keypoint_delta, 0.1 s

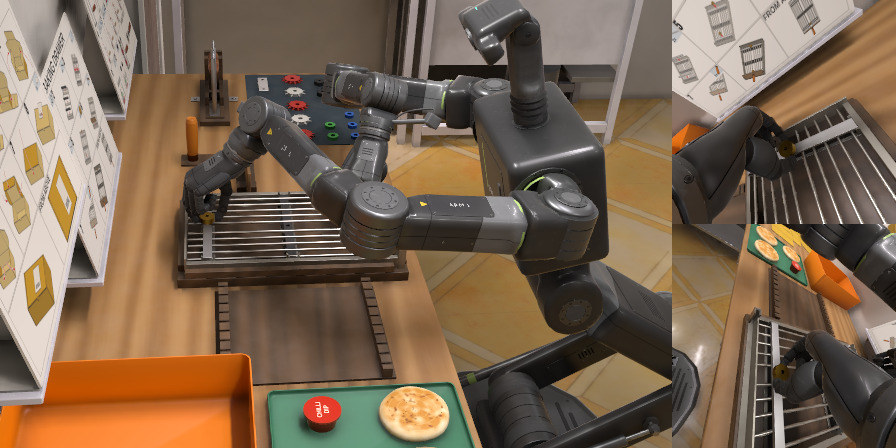R 105 917 1474, 0 100 0, -32 0 -95, 11, tips 14 30 124, 15 65 125, 7 45 63, -10 43 56, -22 42 51. L -193 917 1437, 0 100 -1, 97 0 24, 14, tips 15 -27 124, 16 -68 125, 6 -44 74, -10 -41 66, -21 -39 60. Base. Camera 1803, 3 54 84, 100 -5 0

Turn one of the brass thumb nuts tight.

R499501500505500485496500515t501511497i502487496m500499501r500500500l501499501 L501500499495500485503500514t500501500i500503500m500500499r500500500l500500500 B500500500
